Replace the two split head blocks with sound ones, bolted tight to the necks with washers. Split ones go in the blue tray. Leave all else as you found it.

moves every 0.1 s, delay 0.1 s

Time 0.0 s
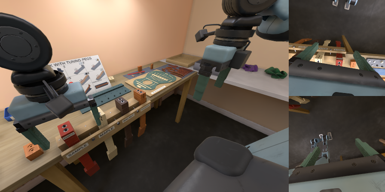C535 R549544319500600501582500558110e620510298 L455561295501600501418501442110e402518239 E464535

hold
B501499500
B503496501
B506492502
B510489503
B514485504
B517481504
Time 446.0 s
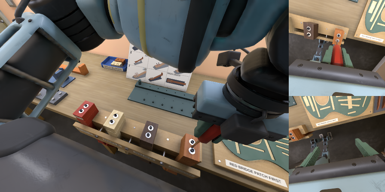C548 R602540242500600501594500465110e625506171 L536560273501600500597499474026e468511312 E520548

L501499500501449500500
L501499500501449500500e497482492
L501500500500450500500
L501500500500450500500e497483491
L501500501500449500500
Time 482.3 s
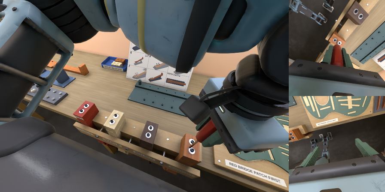C548 R602540242500600501594500465110e625506171 L536562274500600500506500600026e467507310 E520548

L500501499499550500500
L500501499500550500500e504515505
L500501499500550500500
L499501499500550500500e503513504
L499501499499550500500
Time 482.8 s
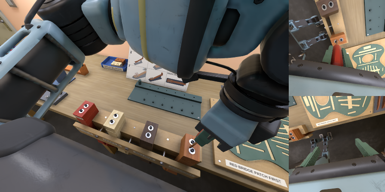C548 R602540242500600501594500465110e625506171 L536562274500600500583500555026e469514313 E520548

L499501500499550501500e503512503
L499501500500547501500
L500501500500529500500
L500501500500511500500
hold
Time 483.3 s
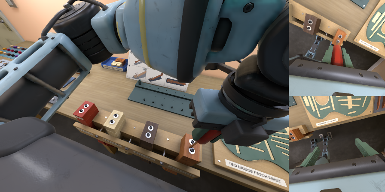C548 R602540242500600501594500465110e625506171 L535562274500600500599500485026e471521314 E520548

hold
L500501500500522500500
L499501500500545500500e502510502
L499501501500553500500
L499501501499554500500e501510502
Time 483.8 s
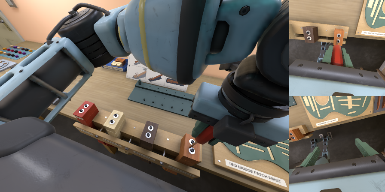C548 R602540242500600501594500465110e625506171 L535562274500600500583500445026e471523315 E520548

L500501501500554500500
L500501501500553500500e500504501
L500501501500553501500e499497500
L500501501500551501500
L500501501500534500500
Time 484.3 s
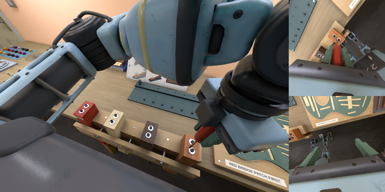C548 R602540242500600501594500465110e625506171 L535562274500600500499500400026e472526315 E520548

L500501501500514500500
hold
L500501500
L500501500500499500500
L500498500500495500500e497490500
L500495500500490500500e493479498
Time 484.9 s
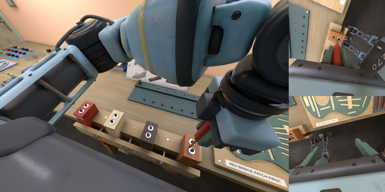C548 R602540242500600501594500465110e625506171 L535562274500600500477500403026e472528315 E520548

L500495499500476500500e493477497
L500497499500459500500
L500499499500451500500
L500499499500450499500e497488497
L500500499501450500500
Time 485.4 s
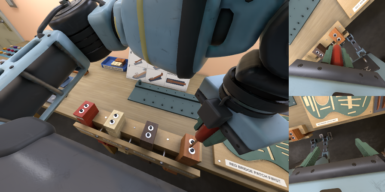C548 R602540242500600501594500465110e625506171 L535561274500600500531500405026e470519314 E520548

L500500499500449500500e497484495
L501499499500449500500
L501499500501449500500e496482494
L501500500501449500500
L501500500500449500500
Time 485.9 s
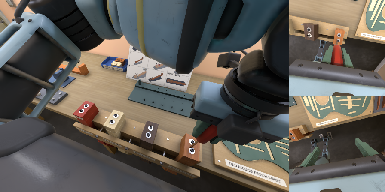C548 R602540242500600501594500465110e625506171 L535561274500600500595500470026e468511312 E520548

L501500500500449500500
L501499500500450500500
L501499500501450499500
L500500500501449500500e496484492
L500500500500449500500
